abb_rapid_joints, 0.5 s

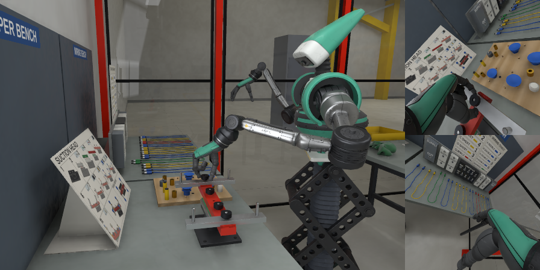R joints 18 55 38 114 63 -111 0, 377 -481 304, 0 0 -100, 100 0 0, 96, tips 15 -12 123, 21 106 124, 4 106 125, -13 107 122, -28 104 102. L joints -9 69 12 118 61 -62 18, 451 369 113, 1 0 -100, -99 12 -1, 18, tips 8 -25 124, 22 -70 126, 7 -45 74, -10 -41 66, -21 -40 60. Torso joints 311. Base. Camera 279 1348 463, 18 -96 -20, -98 -18 1
T_ROB_R: MoveAbsJ [17.6,55.1,38.3,113.8,63.4,-111.0,0.1], vmax, fine, tool0;
T_ROB_R: g_MoveTo 96.0;
T_ROB_R: Set_thumb [15.0,-12.1,123.1];
T_ROB_R: Set_index [21.1,105.7,124.2];
T_ROB_R: Set_middle [4.0,106.3,125.3];
T_ROB_R: Set_ring [-12.5,106.7,121.6];
T_ROB_R: Set_little [-28.1,104.4,102.2];
T_ROB_L: MoveAbsJ [-8.6,69.3,11.8,118.4,60.6,-62.5,17.8], vmax, fine, tool0;
T_ROB_L: g_MoveTo 17.8;
T_ROB_L: Set_thumb [7.8,-24.7,124.4];
T_ROB_L: Set_index [21.8,-70.3,125.6];
T_ROB_L: Set_middle [6.8,-44.5,74.2];
T_ROB_L: Set_ring [-9.7,-41.4,66.0];
T_ROB_L: Set_little [-21.0,-40.0,60.1];
Set_torso [311.1];
Set_base [0.0,0.0,0.0];

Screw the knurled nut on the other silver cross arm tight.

T_ROB_R: Set_thumb [14.9,-12.0,123.1];
T_ROB_L: g_MoveTo 0.0;
T_ROB_L: Set_thumb [12.6,-39.0,121.7];
T_ROB_L: Set_index [16.9,-55.6,122.6];
T_ROB_L: Set_middle [6.8,-44.6,74.2];
T_ROB_L: Set_ring [-9.7,-41.4,65.7];
T_ROB_L: Set_little [-21.3,-40.0,59.8];
Set_base [-0.2,0.1,0.0];
